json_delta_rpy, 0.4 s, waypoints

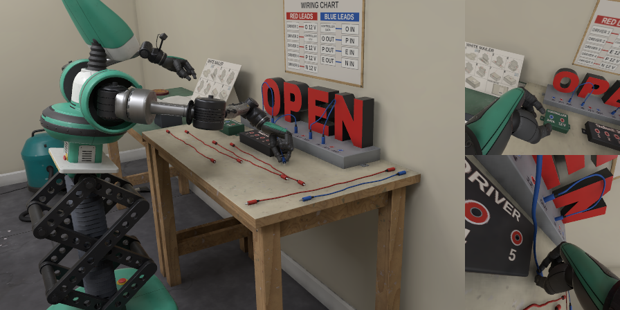R 622 -294 16, -18 -47 -86, 90 -44 5, 1, tips 15 36 125, 16 60 125, 6 43 74, -10 40 66, -22 39 59. L 524 275 252, 34 -62 -71, -87 -49 0, 11, tips 15 -28 125, 15 -66 126, 7 -43 74, -10 -40 66, -21 -39 59. Base. Camera -256 -1699 578, 41 86 -31, 89 -45 -6

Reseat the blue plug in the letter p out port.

{"right": {"position": {"x": 0.0, "y": -0.1, "z": -0.1}, "grip": 0.00, "thumb": {"thumb_x": 1.0, "thumb_y": 13.6, "thumb_z": -5.0}, "index": {"index_x": 2.0, "index_y": -12.1, "index_z": -5.0}, "middle": {"middle_x": 0.1, "middle_y": 0.2, "middle_z": -4.9}, "ring": {"ring_x": 0.1, "ring_y": 0.0, "ring_z": -5.0}, "little": {"little_x": 1.4, "little_y": 0.0, "little_z": -4.2}}, "left": {"position": {"x": 0.0, "y": -0.1, "z": 0.0}, "thumb": {"thumb_x": 0.1, "thumb_y": 0.5, "thumb_z": -0.1}, "index": {"index_x": -0.2, "index_y": -0.2, "index_z": -0.1}, "middle": {"middle_x": -0.2, "middle_y": -0.1, "middle_z": -0.1}, "ring": {"ring_x": -0.1, "ring_y": -0.2, "ring_z": -0.2}, "little": {"little_x": 0.3, "little_y": 0.0, "little_z": 0.0}}, "base": {"forward": 0.0, "left": 0.2, "turn_left": 0.0}}
